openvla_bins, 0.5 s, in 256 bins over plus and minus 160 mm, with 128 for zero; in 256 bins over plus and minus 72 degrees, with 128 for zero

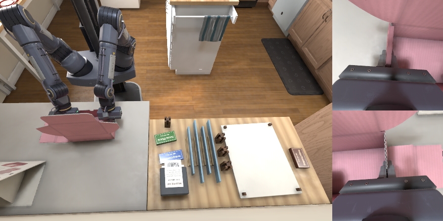R -504 103 878, 3 88 47, -100 7 -7, 2. L -285 92 892, 2 82 58, -100 6 -6, 9. Base. Camera 839, 2 -51 -86

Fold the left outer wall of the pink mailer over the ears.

128 128 128 128 128 128 82 128 127 127 128 128 128 0 128 128 128
